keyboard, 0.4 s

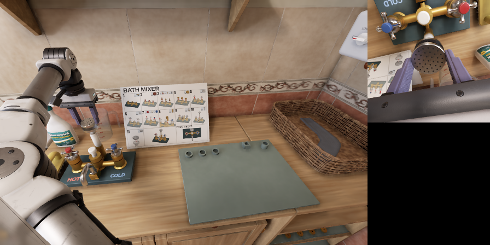R -364 364 490, 0 100 0, -99 0 -11, 54. Base. Head 28 37. Camera 1473, 0 61 80, 100 0 0

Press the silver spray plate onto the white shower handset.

> f15 x10
